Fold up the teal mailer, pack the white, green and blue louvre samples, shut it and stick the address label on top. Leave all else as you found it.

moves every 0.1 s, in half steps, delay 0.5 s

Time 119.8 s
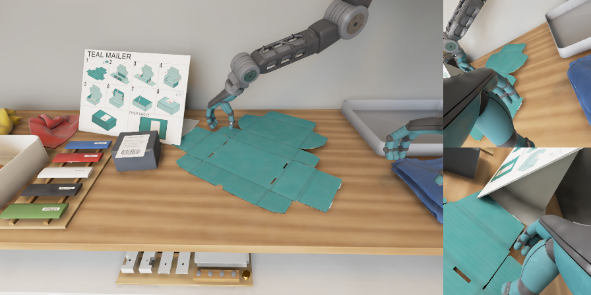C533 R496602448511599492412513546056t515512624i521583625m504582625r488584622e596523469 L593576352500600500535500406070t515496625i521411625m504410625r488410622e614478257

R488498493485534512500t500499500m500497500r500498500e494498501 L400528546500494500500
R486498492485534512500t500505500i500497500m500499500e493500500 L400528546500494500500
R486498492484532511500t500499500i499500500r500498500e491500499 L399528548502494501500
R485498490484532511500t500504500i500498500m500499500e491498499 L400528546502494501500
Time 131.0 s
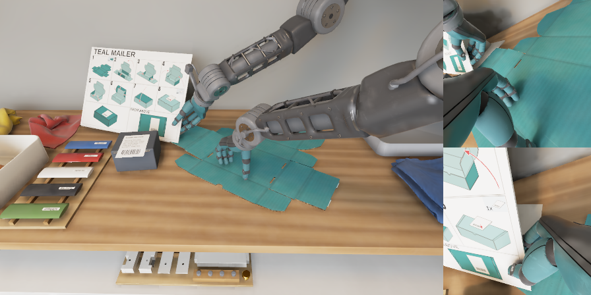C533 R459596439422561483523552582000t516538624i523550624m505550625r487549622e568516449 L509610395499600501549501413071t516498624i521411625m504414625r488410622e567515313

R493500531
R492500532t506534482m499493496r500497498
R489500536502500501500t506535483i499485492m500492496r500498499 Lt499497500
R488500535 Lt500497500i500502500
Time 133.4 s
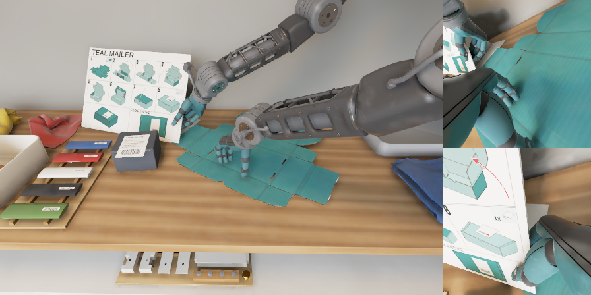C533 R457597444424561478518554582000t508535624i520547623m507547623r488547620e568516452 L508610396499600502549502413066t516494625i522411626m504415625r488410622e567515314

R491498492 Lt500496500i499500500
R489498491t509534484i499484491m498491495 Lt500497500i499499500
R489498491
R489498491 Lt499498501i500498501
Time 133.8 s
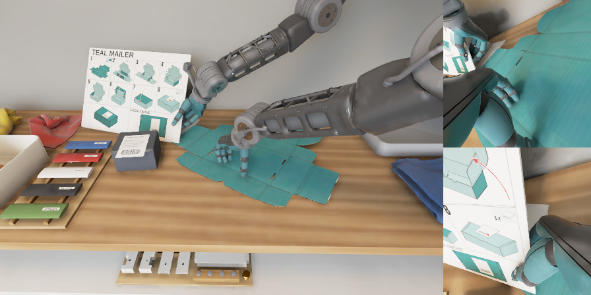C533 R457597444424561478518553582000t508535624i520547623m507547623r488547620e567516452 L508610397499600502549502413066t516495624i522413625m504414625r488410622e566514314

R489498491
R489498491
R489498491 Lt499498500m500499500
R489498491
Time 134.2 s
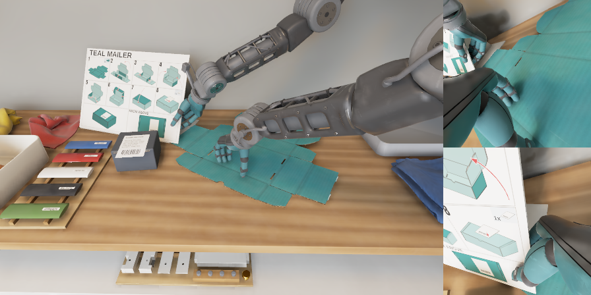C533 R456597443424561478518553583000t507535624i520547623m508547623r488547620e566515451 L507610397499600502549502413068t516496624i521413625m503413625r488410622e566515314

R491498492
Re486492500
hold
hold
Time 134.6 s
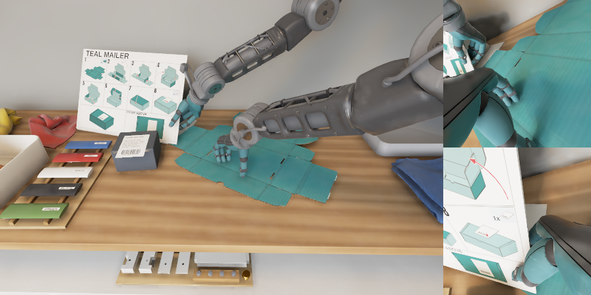C533 R454597441424561478518553583000t507535624i520547623m507547623r488547620e564514450 L507610397499600502549503413068t516496624i520414625m504412625r488410622e566515314

Rm498490494r501496498
hold
hold
R497498493 L517530492
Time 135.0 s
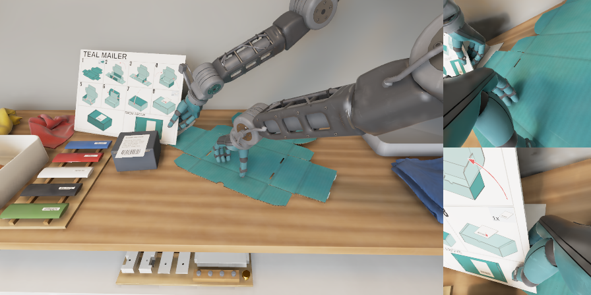C533 R454597441424561478518553583000t507535624i520547623m507547623r488547621e563513450 L507610397498600503549503413068t516496624i520414625m504412625r488410622e566515314

R499498490t509533485m502491495 L521530489 B502500498
R501498487500498500500 L523530486498500499500 B504500496
R504498482 L527530484 B506500494
R507498478500496500500 L530530481498498499500 B507500492
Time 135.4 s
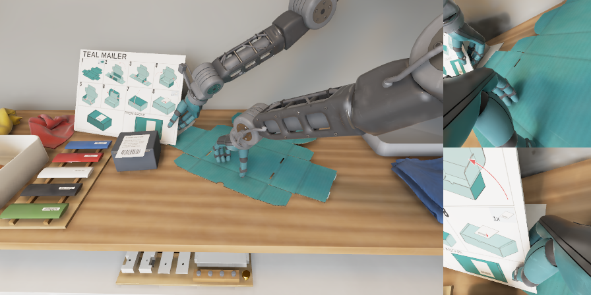C533 R454597441424561478518553583000t507535624i520547623m504547623r489547620e562513450 L507610397498600503549503413068t516496624i520414625m504412625r488410622e566515314

R510498473 L534530479498498499500 B509500490
R513500471499496502500 L538530477498498499500 B511500489
R515500469499494502500 L542530474498496499500 B513500488
R517500466500494500500m503490493 L545530474498496499500 B514500486
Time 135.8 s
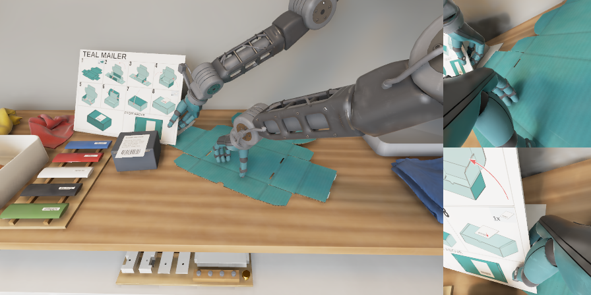C533 R454597441424561478519553583000t507535624i520547623m502547623r489547620e563513450 L507610397499600503549503413068t516496624i520414625m504412625r488410622e566515313

R516498463500494500500 L546530472498496499500 B514501484
R516498463500494500500 L546530472498496499500 B515501483
R519500462499492502500 L548530471498494499500 B516501483
R519498462499492502500 L550530472498494499500 B517501483
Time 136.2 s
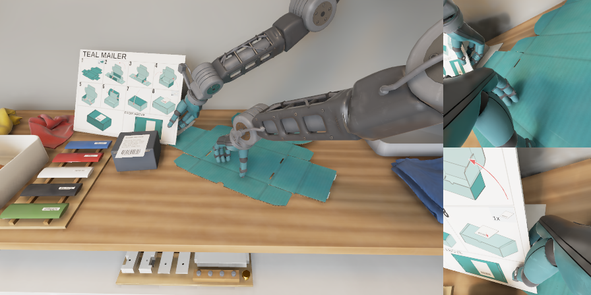C533 R454597441424561478518553583000t507535624i520547623m502547623r489547620e563515451 L507610397499600503549503413068t516496624i520414625m504412625r488410622e564516311

R519498462500492500500 L548530471497496501500 B517502483
R519498462502494501500 L547530473497496501500 B516502483
R518498464502494501500t508533486 L547530473498496499500 B516502483
R517498466499494502500 L546530475498496499500 B515502484
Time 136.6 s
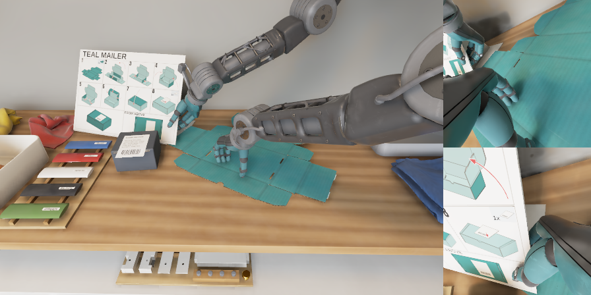C533 R454597441424561478519553582000t507535624i520547623m503547623r489547620e564517452 L507610397499600503549503413068t516496624i519414625m504411625r488410622e561518308

R516500467499494502500 L544530475498496499500 B515502484
R516498470500494500500 L543530477498496499500 B514502485
R514498473500494500500e509504501 L539530479498496499500 B512502487
R511498479500494500500 L535530482498496499500 B511502489
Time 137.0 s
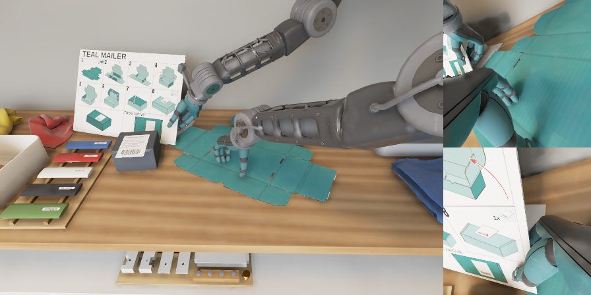C533 R454597441424561478519553583000t507535624i520547623m503547623r489547620e565519452 L507610397498600502549503413068t516496624i519413625m504411625r488410622e559519306

R509498482 L532530482 B509502490
R506500483500498500500 L528530485498500499500 B508501491
R504500486 L525530487497500501500 B506501494
R501498494501498503500 L522530490 B504501496
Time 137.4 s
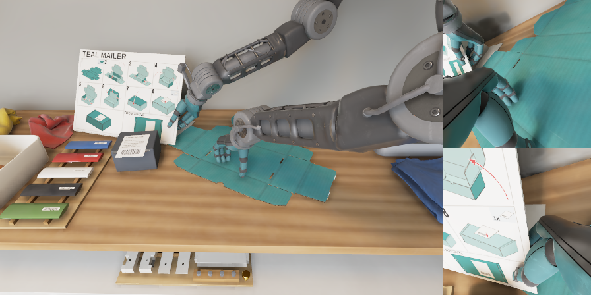C533 R454597441424561478519553582000t506535624i520547623m503547623r489547620e566521453 L507610397499600503549503413068t516496624i519414625m504411625r488410622e556519305

L518530490498500499500
R497498498
R496498500500500500500
hold
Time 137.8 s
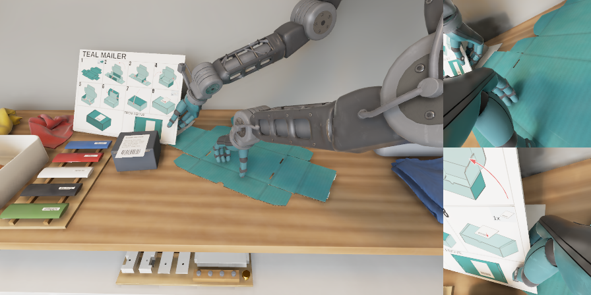C533 R454597441424561478519553582000t506535624i520547623m503547623r489547620e565521453 L507610397499600503549503413069t516497624i519414625m504411625r488410622e555519304

hold
R505502503500500500500t505523492i499488494m502492496r500497499 L502504501500500500500
R507502504t501507499i500497499m501498499r500499500 L502506501
R507502504501500498500t500499500i500501500m500501500r500501500
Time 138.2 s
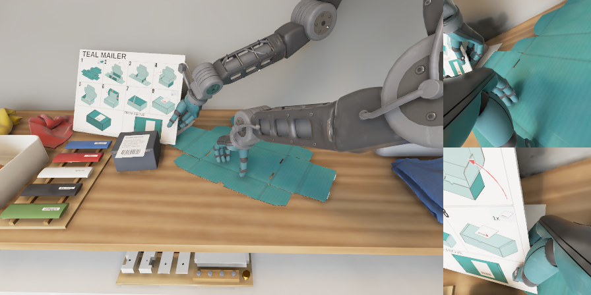C533 R454597441424561478519553582000t506535624i520547623m503547623r489547620e566521454 L507610397499600503549503413068t516496624i519414625m504411625r488410622e555519304

R502502501t500497500i500504500m500504500r500504500 Lt500501500
R495512497t501496499i500506500m499508500r499509501e483494504 Li501497499
R486520492t505496499i500512501m500512501r500510500e465488507 Lt499500500
R481522493t507499500i500511502m500510502r500509500e456484506
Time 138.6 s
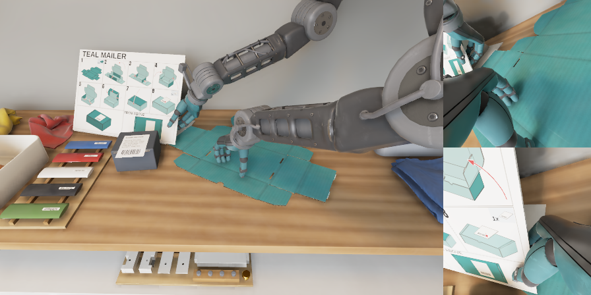C533 R454597441423560478518554582000t506534624i521547623m503547623r488547621e566522454 L507610397499600503550503413068t515495624i520413626m504411625r488410622e555519304

R482520491t506501501m501507502r500507500e457482501
R489514495i500503501r499505501 Lt500499501m501499501
R497506498t502502500i500502501 Li500499501
hold
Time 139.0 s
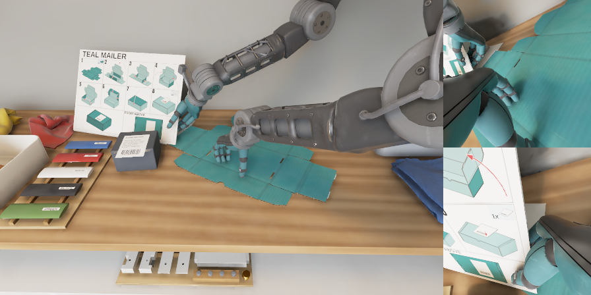C533 R453599440424561478519553583010t508529624i521553623m503555623r488555621e563521455 L507610397499600502550503413070t515496624i521412625m504412625r488410622e555519304

Rt501507499i500496500m500496500r500495500 Li500501500
Rt501506500 Lm500498500
Ri500495500m500495500r500495500
Rt501499500i500496500m500495500r500495500
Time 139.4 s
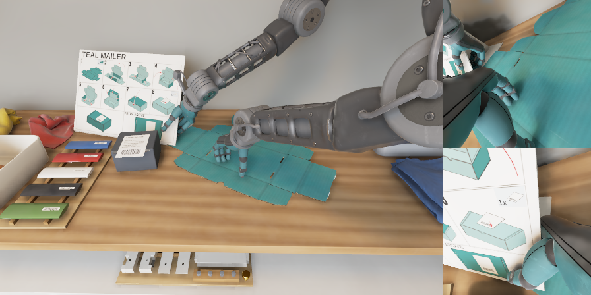C533 R450602439424561478519553583016t514530625i521561625m504562625r487562622e557518455 L507610397499600502549503413070t515496625i521410625m504412625r488410622e555519304

Ri500496500m500495500r500495500 Li499502500
Ri500495500m500495500r500495500 Lt499498499
Ri500495500m500496500 Li500502501
Rt501510497i500497498m500499499r500497500 Li500502501m500498501
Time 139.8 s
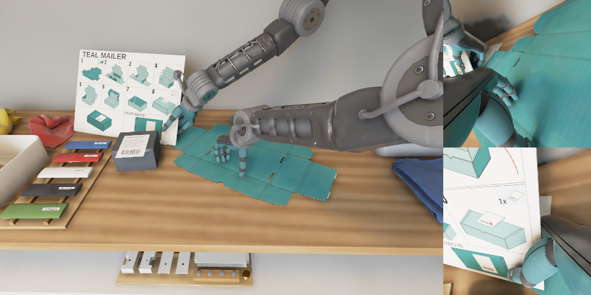C533 R450601439424561478519553583008t515534625i521558625m504558625r487557622e557518454 L507610397499600502550503413070t515496625i521410625m504412625r488410622e555519304

Rt502523492i499491495m501497497 Lt500498500
Rt504533485i499486492m501494496 Lm500498500
Rt504533484i499485492m501493496r501494497
Ri499484492m500492496r501493497
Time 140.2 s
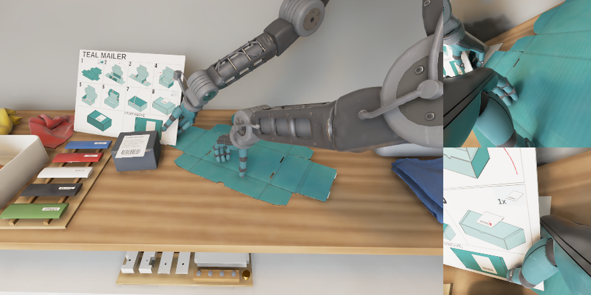C533 R450602439424561478519553583005t515532625i521552626m504552625r487552622e557518455 L507610397499600503549503413070t515496624i521410625m504411625r488410622e555519304

Li500503500
Rt504532484 Lm500501500
Lt500498501
Ri497485492m501494497r502494497 L503512499m500502500
L503518499
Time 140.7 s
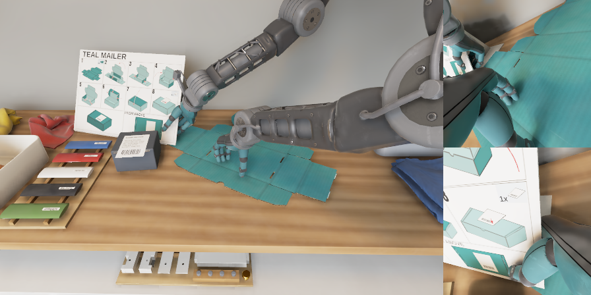C533 R450601439424561478518553583000t515538623i521550624m504550624r487550622e557518454 L507610397499600503549504413071t515496624i521410626m504409625r488410622e555519304

L502522497
L504528493
L504532493t501495500
L507536493i500499500
R500504507 Lt500492500
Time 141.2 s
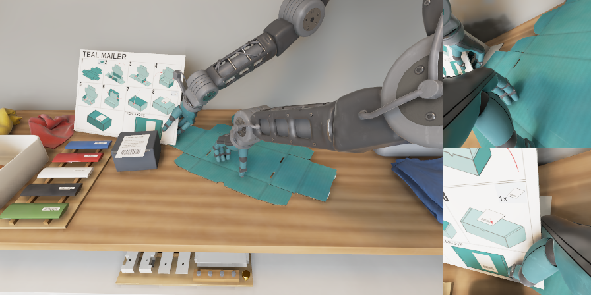C533 R450601439424561478518553583000t515537624i522549624m504550624r487549622e557518454 L507610398499600503549503413071t515497624i521412625m504411625r488410622e555519304

R496504510 Lt500491501i500497501m500499500
R494504513 L508536491t500490501i500496501m500499500
R492502514 Lt500490501i500496501
R489502517 Lt501489501i500495501
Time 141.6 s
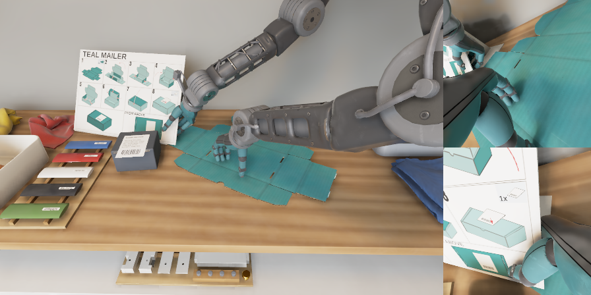C533 R450601439424561478518553583000t516537624i521549624m504550624r488549622e557518454 L506610398499600504549504413072t515500624i521414625m504412625r488410622e554519305

R486500519 Lt501489501
R485500521t505533483i498486493r501496498 Lt501488501i500495500
R481500523e480490506
R480500525 Lt501489501i501495500
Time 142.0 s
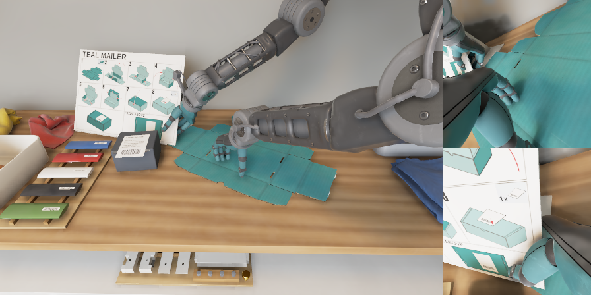C533 R450602439424561477518553583000t515537624i521549623m504550623r488549622e556518454 L506610398499600504549504413072t515499624i521414625m504411625r488410622e554519305

R479500527 Lt502489501i501496500
R479500527
R478500528 L505538496
R478500528
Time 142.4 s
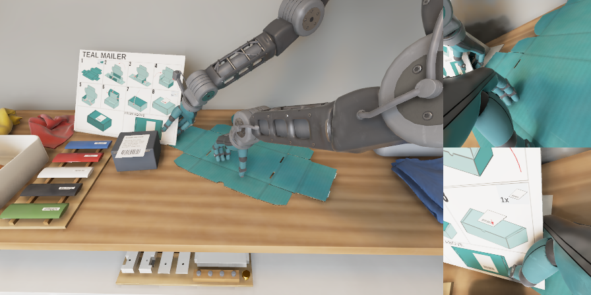C533 R449602439424561477518554582000t514536624i521548623m504549623r488549621e556517455 L507610398499600504549504413071t514497624i520412626m504411625r488410622e554519305

R477500530
hold
Li501500500
Lt502494500i501502500
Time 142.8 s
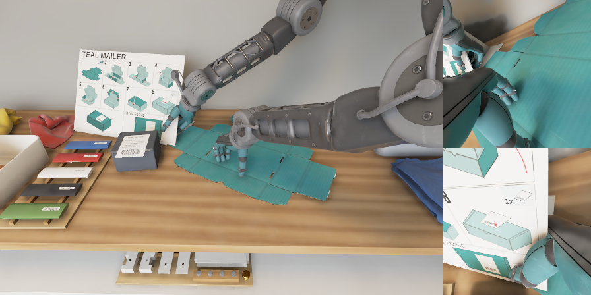C533 R448602440424561477518554582000t511535624i521547623m504548623r488548621e554517456 L507610397499600503549503413070t515495624i521410626m504411625r488410622e554519305

Lt502495500i501503500
Lt502496501i501504501
Lt502497501i501505501m500502501
Li501506501
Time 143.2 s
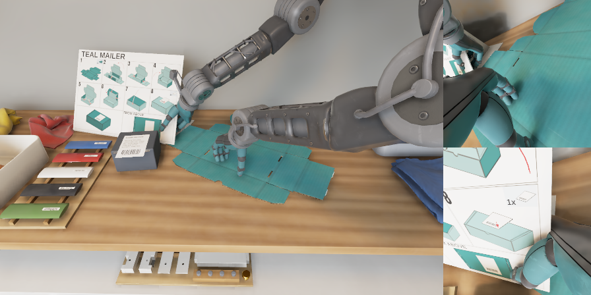C533 R446602441424561477518554582000t510535624i521546623m504547622r489547621e553516455 L506610398499600502549502413068t515492625i521407625m504410625r488410622e554519305

Lt502498501i501507500
R491500518t506527489i499491495m501497498r500498499 Lt503498501
R500498507t502510497i499497498m500499499r500499500 Lt503499501i501507500
R512498496t500499500i499501500m500501500r500501500 Li501506501
R513498494t500497500i498503500m499503500r500503500 Li501506501
R511502493t500495500i500504500m500505500r500503499 L516536486t502497501m500497501
Rt502492500i501514501m500514501r500512500 L516526486
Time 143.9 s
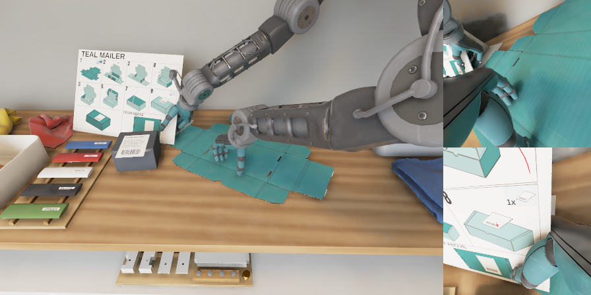C533 R446602441424561477518554582000t510535624i521546623m504547622r489547621e553516455 L506610398499600503550503413068t514493624i521408625m504411625r488410622e554519305

Rt503496500i499515502m500513502r500510500 L516516486i500504500m500497500
R513500498t503499500i499511502m500510502r500510501 L515506488t502498500m500497500
R519500495t502502500r499507501 L511496493i499501500
R525500494m500502501 L507486497t503503499m499500500
